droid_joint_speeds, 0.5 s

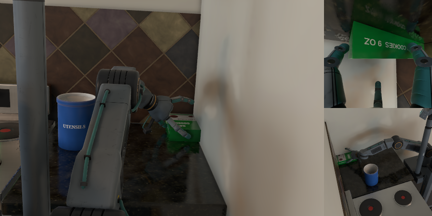R joints -86 58 51 -80 59 14, 294 771 59, 73 44 -52, -23 87 43, 142, tips 0 -79 146, 70 39 146, -67 39 147. Torso joints 426. Camera 129 -513 448, 7 96 -26, 100 -6 5

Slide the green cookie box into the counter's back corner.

[-0.06, -0.39, 0.51, -0.09, 0.00, 0.17, 0.00, 0.000, -0.010, -0.001, 0.010, 0.006, -0.003, -0.007, 0.004, 0.000, 0.000]
